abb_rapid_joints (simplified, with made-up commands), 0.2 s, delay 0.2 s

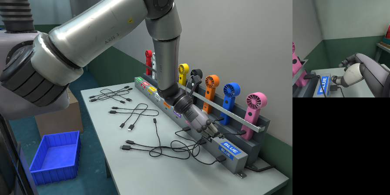R joints 130 13 13 114 77 73 41, 499 -290 947, 69 -37 -62, -47 -88 0, 19, tips 13 18 104, 13 61 105, 5 37 62, -8 34 56. Torso joints 778. Base. Camera 90 -568 1269, 45 78 -43, 87 -49 1
MoveAbsJ [129.6,13.4,13.1,113.6,76.6,73.4,41.4], v10, fine, tool0;
g_MoveTo 18.6;
Set_thumb [12.7,17.6,104.2];
Set_index [12.9,61.1,105.1];
Set_middle [5.5,36.6,62.1];
Set_ring [-8.2,33.6,55.7];
Set_torso [777.7];
Set_base [0.0,0.0,0.0];

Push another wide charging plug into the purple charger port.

MoveAbsJ [129.5,12.8,13.6,113.5,77.3,73.9,41.3], v100, fine, tool0;
g_MoveTo 18.8;
Set_thumb [12.8,17.3,104.2];
Set_index [12.9,61.2,105.1];
Set_middle [4.7,37.0,62.0];
Set_ring [-8.2,34.2,55.5];
Set_base [1.0,22.6,0.0];
